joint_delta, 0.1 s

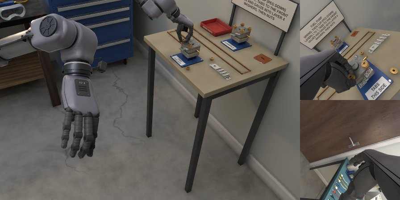R joints -17 26 135 159 94 -157, 338 -368 291, -13 -48 -87, 90 -42 9, 96, tips 15 -12 123, 26 105 124, 5 106 125, -16 106 122, -40 102 103. L joints -39 28 97 -20 -43 83, 219 491 102, -1 1 -100, -65 -76 0, 10, tips 15 -35 124, 22 -60 125, 5 -60 125, -11 -40 61, -27 -38 55. Torso joints 734. Base. Camera 700 -662 797, -37 65 -66, 86 52 3

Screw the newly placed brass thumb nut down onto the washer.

R500501500500500500500 L457567480571693321490t504471487i499514495m500515493r500499498l500500499 B500500500
